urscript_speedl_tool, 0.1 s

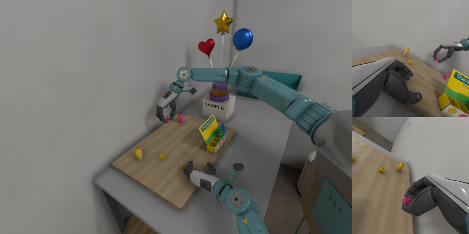R -72 438 721, -1 100 0, -91 0 -41, 16, tips 15 31 124, 24 61 125, 6 62 126. L 56 508 484, 7 33 94, 100 0 -8, 52, tips 15 -14 124, 21 -80 125, 4 -80 125. Base. Camera 555, -4 51 86, 100 7 0

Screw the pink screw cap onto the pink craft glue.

speedl(in_tool([-0.157, -0.210, 0.018, 0.05, -0.04, -0.11]), a=5) # right
rq_move(253) # right
set_thumb([0.008, 0.011, 0.000]) # right
set_index([0.000, 0.000, 0.000]) # right
set_middle([0.000, 0.000, 0.000]) # right
speedl(in_tool([0.000, 0.000, 0.000, 0.00, 0.00, 0.00]), a=5) # left
rq_move(118) # left
set_thumb([0.000, 0.000, 0.000]) # left
set_index([0.000, 0.000, 0.000]) # left
set_middle([0.000, 0.000, 0.000]) # left
set_base([0.000, 0.000, 0.00])
